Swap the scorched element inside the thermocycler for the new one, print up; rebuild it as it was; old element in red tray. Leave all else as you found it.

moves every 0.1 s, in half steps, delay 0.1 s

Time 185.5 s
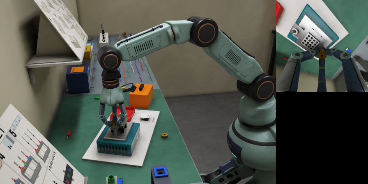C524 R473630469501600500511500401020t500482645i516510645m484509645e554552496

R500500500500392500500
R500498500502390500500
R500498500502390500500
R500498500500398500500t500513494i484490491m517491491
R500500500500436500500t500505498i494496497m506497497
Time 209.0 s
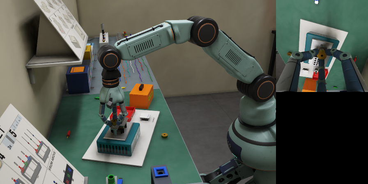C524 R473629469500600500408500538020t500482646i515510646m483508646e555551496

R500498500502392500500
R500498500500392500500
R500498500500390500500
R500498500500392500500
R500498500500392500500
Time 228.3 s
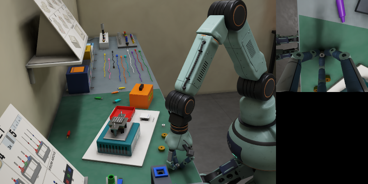C524 R531662445500600500402500522015t500485645i513508645m486507645e575537488

R498478502t500495502i505503502m496503501
R493454505t500489502i511506502m493504501
R471436520t500481500i517510500m484509501
R447430536t500472500i524514500m475514501
R433434545500500500500t500475499i522513499m477513500
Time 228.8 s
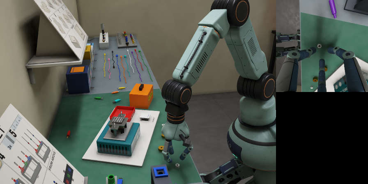C524 R527651448500600500402500522044t500469647i526515647m475514647e578535492

R424438549t500484500
R424442549
R423442551t500498500i503502500m497502500
R423442551502500502500
R423444551
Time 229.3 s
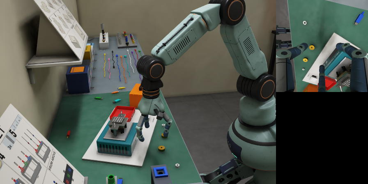C524 R506634461500600500402500522087t500448647i545526646m456525647e576534498

R421450550
R417458554
R416474555
R419488552
R441500538
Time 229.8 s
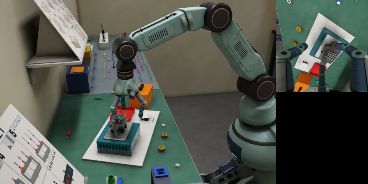C524 R483623476499600500402499522088t500448647i545526647m455526647e567540500

R464508523
R483508513
R493506505
hold
R498500500
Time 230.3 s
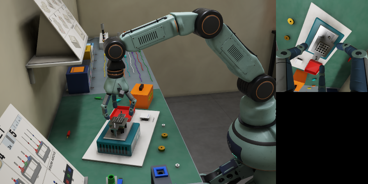C524 R476625480499600500402499522088t500448647i545526647m455526647e560545501

hold
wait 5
R500516500
R500530500
R500538500
R500538500
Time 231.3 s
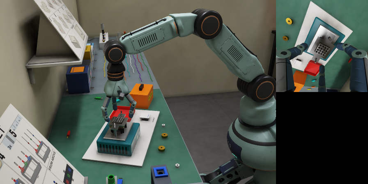C524 R476628480499600500402499522088t500448647i545526647m455526647e559546501

R500532500
R500522500
hold
hold
R500500500
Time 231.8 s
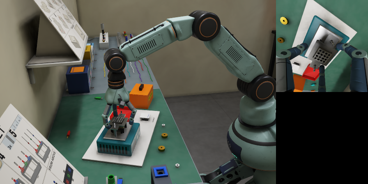C524 R476635480499600500402499522088t500448647i545526647m455526647e557547501

Rt500512500i490494500m510494500
hold
Rt500512500i490494500m510494500
Rt500500499i499500500m501500500
R500500500500498500500t500503499i492496498m508496498
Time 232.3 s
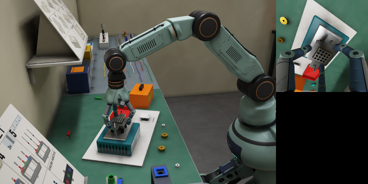C524 R476635480499600500402499522070t500460647i539522647m462521647e557547501

Rt500511497i481490495m519490495
Rt500520495i471484490m529484490
Rt500519494
R502492500m528486490
R500478500
R500468500t500517495i472487490
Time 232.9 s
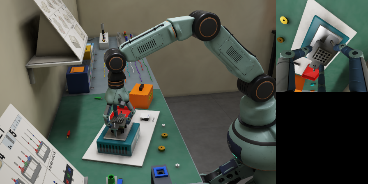C524 R476635480499600500402499521065t500462645i537520646m463519646e558547501

R500466500m528486490
R500474500
R500486500
hold
hold
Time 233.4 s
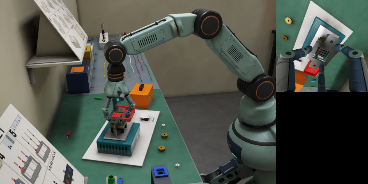C524 R476628480499600500402499521065t500463645i537520646m463519646e559546501

Rm529487490
R506490499
R516474499
R541470501
R571486501
R590506501i471488490m529488490
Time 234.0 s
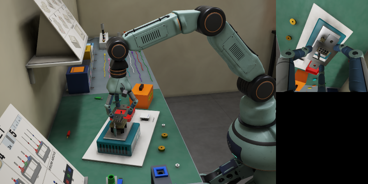C524 R480624481499600500402499521065t500463645i537520646m463520646e563542502

R596520500
R590536501
R584552502500498498500
R575562502
R569570501
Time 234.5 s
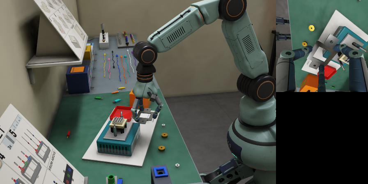C524 R505631481498600500402498521065t500463645i537520646m463520646e581531505

R561574501
R549578500
R534572501
R516558501500498500500
R504536501
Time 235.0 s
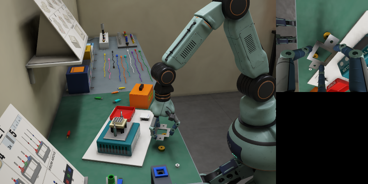C524 R520652482499600501402499520065t500463645i537520646m463520646e581531504

R502514500
Ri471489491m529489490
hold
hold
R498510500
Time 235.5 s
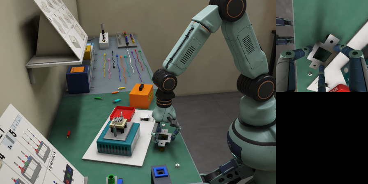C524 R521657482499600500402499520065t500463645i537521646m463520646e579532503

R498518500
R500518500
R500514500t500512497i478491494m522491494
R500508500t500504499i492497499m508497499
R500504500t500499500i501500500m499500500
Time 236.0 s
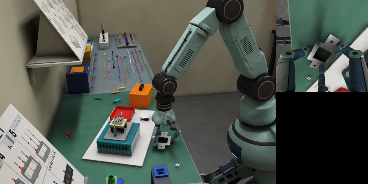C524 R521660482499600500402499520065t500463645i537521646m463520646e576533503

Rt500497500i503501500m498501500
Rt500495500i504502500m496502500
Rt500488501i507505500m493505500
hold
Rt500493501i502502500m498503500
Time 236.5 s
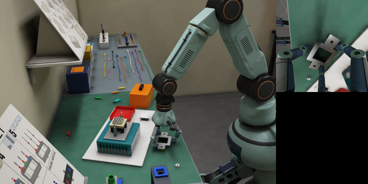C524 R521661482499600501402499520080t500454646i543524646m457524647e576534503

R500496500
R500476500m501500500
R498452500t500506500i495497500m505497500
R488430499t500512500i489494500m510494500
R473416500498502498500t500512500m510494500
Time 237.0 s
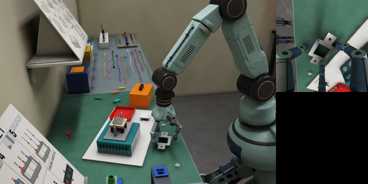C524 R520654482498600500402498520081t500453647i542524646m458524647e579532504

R451416500t500510500i490494500m510494500
R435428498t500506499i493496499m507496499
R423432498t500503500i497498500m504498500
R420434499t500507498i492496498m508495498
R418444501t500515496i483490494m517490494
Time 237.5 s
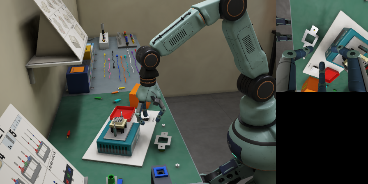C524 R504632481500600500402500520054t500465646i531518646m469518646e580531505

R410452499500502500500t500504499i495497499m505497499
R406472498t500495502i505503502m495503502
R411488497
R431502497
R459510499
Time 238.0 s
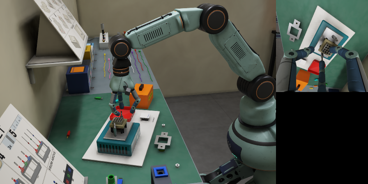C524 R480623480501600500402501521050t500467647i528516646m472516646e564542502

R482510500t500499500
R492506500
hold
hold
hold
hold
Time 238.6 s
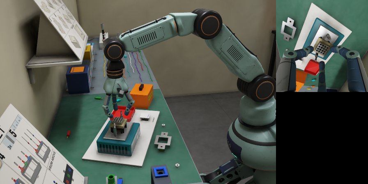C524 R476625480500600500402500521053t500465647i530517646m470517647e559546501

hold
R500520500
R500540502
R498542502
R498530500
R502516500
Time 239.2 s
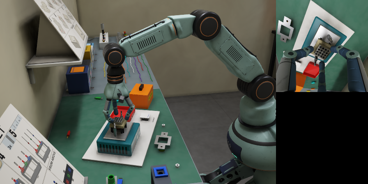C524 R476631480500600500402500521053t500465647i530517647m470517647e558547501

hold
R500500500
Rt500506500i495497500m505497500
Rt500502499i498499499m503499499
Rt500508498i491495497m510495497
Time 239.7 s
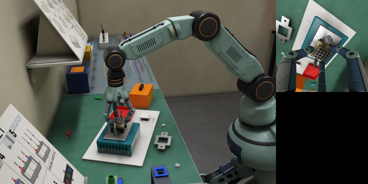C524 R476633480500600500402500521049t500468647i528516647m472516647e557547501

Rt500513496i484491494m517490494
Rt500517494i480488491m520488491
Ri481490492
R500496500t500511496i481491492m519492492
R500486500t500509496i481492492
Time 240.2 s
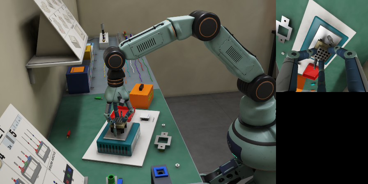C524 R476633480500600500402500521036t500476644i525512645m476511645e557547501

R500476500
R500466500
R500462500i481493492m519493492
R500462500
R500468500
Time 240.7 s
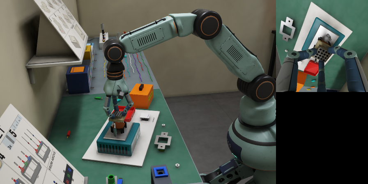C524 R476626480500600500402500521036t500476644i524512645m476512645e559546501

R500480500t500509497i480493492m520494492
hold
hold
hold
R513488488
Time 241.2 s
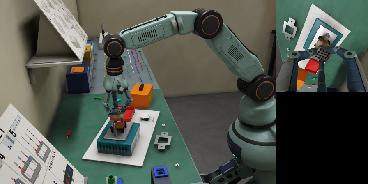C524 R476622480500600500402500521036t500477644i525512645m476512645e559546501

R530480474
R551492456
R566512441
R571534436i479494491m521494491
R568550441
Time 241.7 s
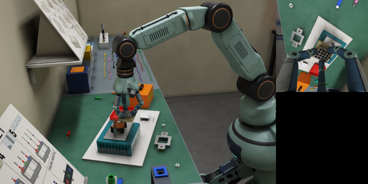C524 R488622470499600500402500521036t500477644i525512645m476512645e567540499

R563562444
R561568446m521494491
R559572447
R556574451t500508497m521495491
R548580457t500507497i478494491
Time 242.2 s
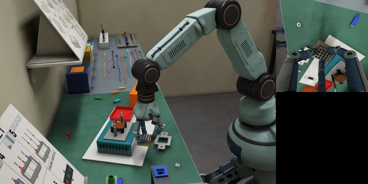C524 R505640455500600500402499521035t500477644i524513645m476513645e572537495

R538580467
R520566484
R505550495t500505498i484494494m516494494
R500528500t500502499i494498498m506498498
R500508500500500500500t500499500i501500500m499501500
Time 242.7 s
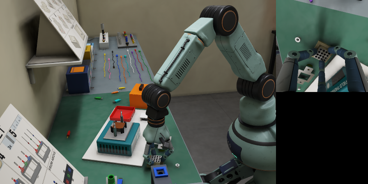C524 R512658449500600500402500521036t500477644i525513645m476513645e568541489

Rt500497500i503502500m497502500
Rt500496500i503502500m497502500
hold
Ri502502500
R500498500m498502501
R500478500i502502501
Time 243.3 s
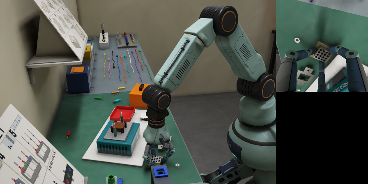C524 R512658449500600500402500521043t500473645i528514645m474514645e568542489

R498454502t500493501i506504501m493505501
R490432510t500488502i507505501m492505501
R477420522502500502500t500488502
R461422537503500507500t500492501m496503500
R448432550503500507500
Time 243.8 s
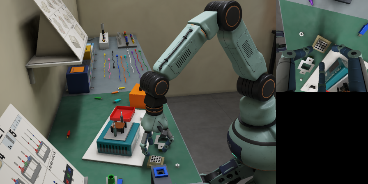C524 R510645451499600500402499521061t500462646i534519646m466519646e573538493

R443440555503500507500t500498500i501501500m499501500
R439442556
R439448556502502502500
R436458560
R431472563
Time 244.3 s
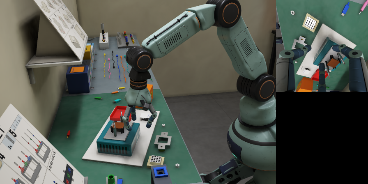C524 R494628466494600501403494522066t500459646i536520646m464521646e572536498

R433490561
R451504545
R472512525
R487510512
R495506505
